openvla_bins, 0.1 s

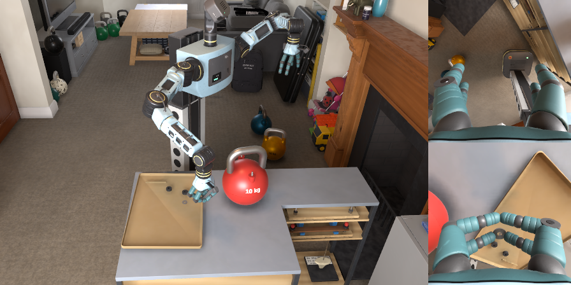R -43 238 1500, -2 83 56, -82 31 -49, 0, tips 19 -6 109, 19 7 109, -19 14 110, -19 -14 110. L 394 -391 1905, -2 83 56, -60 44 -67, 112, tips 19 66 131, 19 -66 131, -19 -66 131, -19 66 131. Base. Camera 1158, 2 -83 -56

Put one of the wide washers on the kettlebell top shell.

145 119 128 128 128 128 0 128 128 128 128 128 128 128 128 128 128 128 128 128 128 128 128 128 128 255 128 128 128 128 128 128 128 128 128 128 128 128 128 128 128
